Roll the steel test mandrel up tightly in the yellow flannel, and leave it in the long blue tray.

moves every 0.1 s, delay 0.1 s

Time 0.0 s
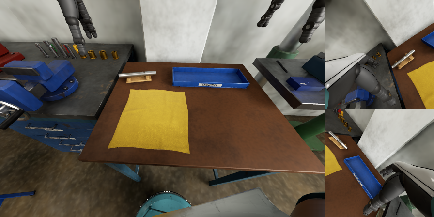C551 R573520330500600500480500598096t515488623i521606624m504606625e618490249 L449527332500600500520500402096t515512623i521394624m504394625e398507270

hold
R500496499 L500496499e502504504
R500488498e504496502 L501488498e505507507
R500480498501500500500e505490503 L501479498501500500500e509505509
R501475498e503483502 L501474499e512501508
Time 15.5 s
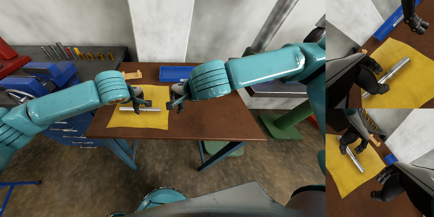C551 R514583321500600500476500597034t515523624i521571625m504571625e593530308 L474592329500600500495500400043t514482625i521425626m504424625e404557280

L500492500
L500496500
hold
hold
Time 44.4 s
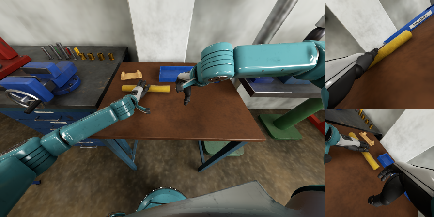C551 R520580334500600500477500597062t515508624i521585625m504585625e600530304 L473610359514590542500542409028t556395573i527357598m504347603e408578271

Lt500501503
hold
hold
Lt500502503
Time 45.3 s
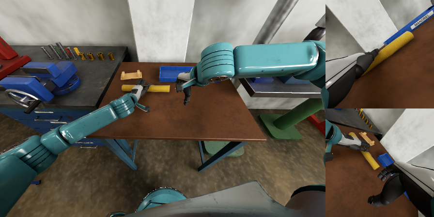C551 R520580333500600500477500597062t515508624i521585625m504585625e600530303 L473608358514590541500541409031t555397576i527356597m505347602e407577271

L500501479500498500500t500499498
L500512486
L500515494t500499499e499505495
L500511498e499502498
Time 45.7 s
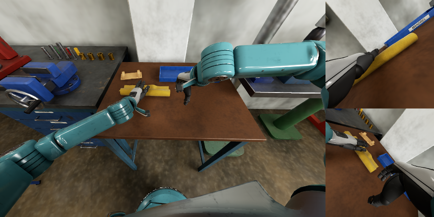C551 R520580334500600500477500597062t515508624i521585625m504585625e600530304 L473609351513590541501542409030t555396575i527356597m505347602e405580268

L500506500
hold
Lt501501501
hold
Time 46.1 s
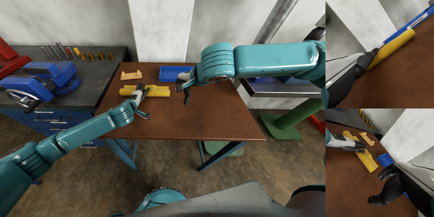C551 R520580334500600500477500597062t515508624i521585625m504585625e600530304 L473610351513590542501542409029t556395573i527356597m505347602e405580268

Lt501501502
L500499500t500501502
L500492500t500502503
L500487493t498501502
L499486480t499500501
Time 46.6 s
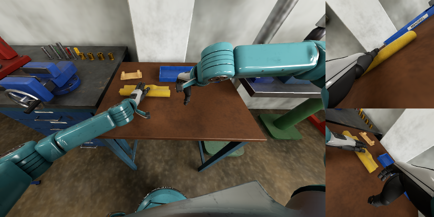C551 R520580333500600500477500597062t515508624i521585625m504585625e600530303 L473608351513590541501542409030t556397575i527356597m505347602e405580268

L499495475t500499499
L499507479500499500500
L500515487e497506492
L500514494t501500500
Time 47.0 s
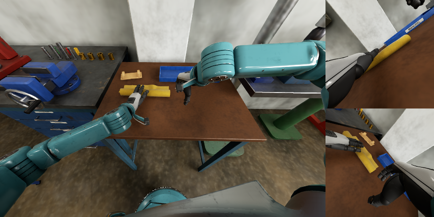C551 R520580333500600500477500597062t515508624i521585625m504585625e600530304 L472609342513590542502542409029t556396575i527356597m505347602e402581264

L500509499
Lt501500500i500501500
Lt499500500
Li500503503m499503503
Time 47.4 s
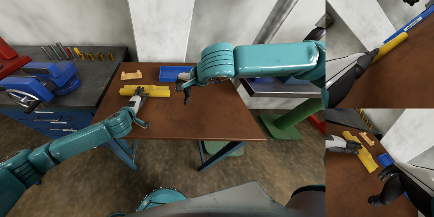C551 R520580334500600500477500597062t515508624i521585625m504585625e600530304 L472610342513589543502543410032t556396574i527355595m505344599e402582264

Lt499500500
L500503501m499504504
L501503505i499503504m499503504
L501503510m499503504
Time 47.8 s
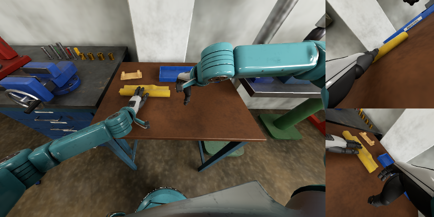C551 R520580334500600500477500597062t515508624i521585625m504585625e600530304 L472610342513590543502543410031t555396574i527355595m505346601e402582264

L501503516i499503504m499503504
L501503521i500503504
L501502525
L501502525i500503503
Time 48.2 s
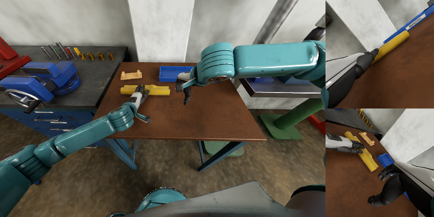C551 R520580333500600500477500597062t515508624i521585625m504585625e600530304 L473610350512590542502542409029t555396574i526357598m504348604e405581267

L501501523
L501502519i501500500m500499499
L500503514i500498498m501498498
L500503509i500498497
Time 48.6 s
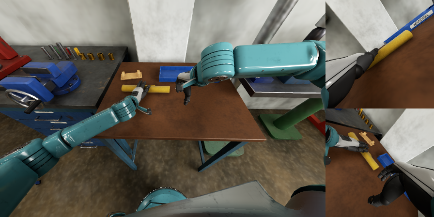C551 R520580334500600500477500597062t515508624i521585625m504585625e600530304 L473610358513590542502542409027t555395573i527359599m504348604e408580270

Lt500501502
L500503502t500501503i500499499
hold
hold
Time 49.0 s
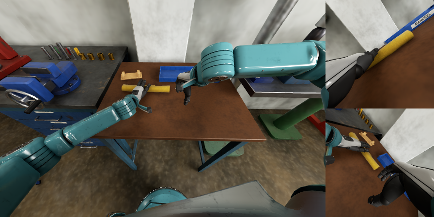C551 R520580334500600500477500597062t515508624i521585625m504585625e600530304 L473610359513590542502542409029t556396573i527357597m505347602e409579271

L500502501t499501503
L500497501
L499491499t500502503
L498487489t499501502
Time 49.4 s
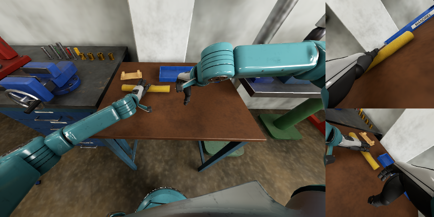C551 R520580333500600500477500597062t515508624i521585625m504585625e600530304 L473608359513590542502542409030t555397576i527357597m505347602e409579272

L498488479499501500500t501500500
L498500477t500499498
L499511483t500499498e493505491
L500515492t501500499e497504494
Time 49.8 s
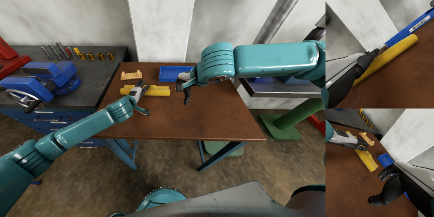C551 R520580334500600500477500597062t515508624i521585625m504585625e600530304 L473608351513590541501541409030t556397575i527357597m505347602e405580268

L500512498t499499500
L500507500t500500499
Lt499500501
Lt497500502
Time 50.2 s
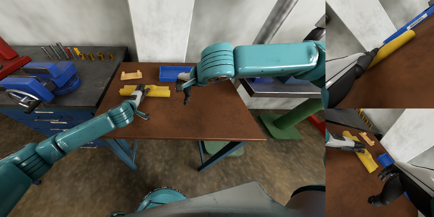C551 R520580334500600500477500597062t515508624i521585625m504585625e600530304 L473610351514590541501542409029t557396573i527357597m505347602e405581267

Lt494499502
Lt497501502
L499503503t501502503
L499503508
